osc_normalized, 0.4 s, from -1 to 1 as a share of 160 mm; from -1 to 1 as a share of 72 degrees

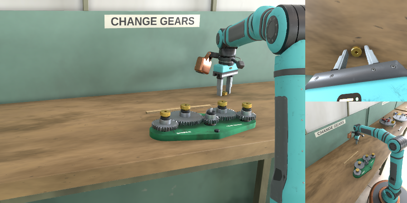R 699 -312 16, 0 0 -100, -20 98 0, 50. Base. Camera -344 660 408, 82 -49 -30, -51 -86 2

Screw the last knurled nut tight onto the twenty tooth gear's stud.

[0.000, 0.002, -0.003, 0.000, 0.000, 0.000, 1.00, 0.000, 0.000, 0.000]
